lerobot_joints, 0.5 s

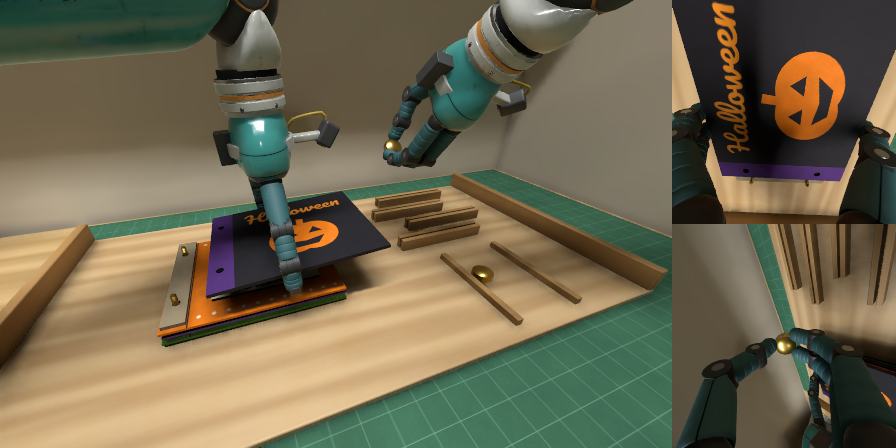R joints 78 81 -78 126 -144 52 97, 533 -234 152, 72 14 -68, -69 22 -69, 14, tips 0 -16 145, 12 14 146, -12 16 146. L joints 81 18 -60 75 -111 92 -111, 485 -54 62, 2 -6 -100, -100 -1 -2, 126, tips 0 85 139, 12 -84 140, -12 -84 140. Torso joints 471. Base. Head -19 30. Camera 193 -29 246, 82 -28 -50, -32 -95 0
{"right_j1.pos": 77.6, "right_j2.pos": 80.8, "right_j3.pos": -77.6, "right_j4.pos": 126.4, "right_j5.pos": -143.9, "right_j6.pos": 51.9, "right_j7.pos": 96.7, "right_grip.pos": 11, "right_thumb_x.pos": 0.0, "right_thumb_y.pos": -16.1, "right_thumb_z.pos": 144.6, "right_index_x.pos": 11.5, "right_index_y.pos": 13.9, "right_index_z.pos": 146.1, "right_middle_x.pos": -11.5, "right_middle_y.pos": 16.2, "right_middle_z.pos": 146.4, "left_j1.pos": 81.5, "left_j2.pos": 18.0, "left_j3.pos": -60.4, "left_j4.pos": 75.1, "left_j5.pos": -111.1, "left_j6.pos": 91.8, "left_j7.pos": -111.1, "left_grip.pos": 100, "left_thumb_x.pos": 0.0, "left_thumb_y.pos": 85.0, "left_thumb_z.pos": 138.8, "left_index_x.pos": 11.5, "left_index_y.pos": -84.1, "left_index_z.pos": 139.8, "left_middle_x.pos": -11.5, "left_middle_y.pos": -84.1, "left_middle_z.pos": 140.2, "t1.pos": 470.6, "forward.pos": 0.0, "left.pos": 0.0, "turn_left.pos": 0.0, "pan.pos": -18.6, "tilt.pos": 30.1}

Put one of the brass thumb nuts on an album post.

{"right_j1.pos": 77.6, "right_j2.pos": 80.8, "right_j3.pos": -77.6, "right_j4.pos": 126.3, "right_j5.pos": -143.8, "right_j6.pos": 51.9, "right_j7.pos": 96.7, "right_grip.pos": 0, "right_thumb_x.pos": 0.0, "right_thumb_y.pos": 2.6, "right_thumb_z.pos": 135.8, "right_index_x.pos": 11.5, "right_index_y.pos": 1.6, "right_index_z.pos": 140.9, "right_middle_x.pos": -11.5, "right_middle_y.pos": 0.3, "right_middle_z.pos": 140.4, "left_j1.pos": 81.6, "left_j2.pos": 17.5, "left_j3.pos": -60.7, "left_j4.pos": 74.1, "left_j5.pos": -111.2, "left_j6.pos": 92.0, "left_j7.pos": -110.3, "left_grip.pos": 100, "left_thumb_x.pos": 0.0, "left_thumb_y.pos": 62.4, "left_thumb_z.pos": 147.4, "left_index_x.pos": 11.5, "left_index_y.pos": -67.0, "left_index_z.pos": 146.7, "left_middle_x.pos": -11.5, "left_middle_y.pos": -63.9, "left_middle_z.pos": 148.0, "t1.pos": 470.7, "forward.pos": 0.1, "left.pos": 0.0, "turn_left.pos": 0.0, "pan.pos": -18.5, "tilt.pos": 30.0}
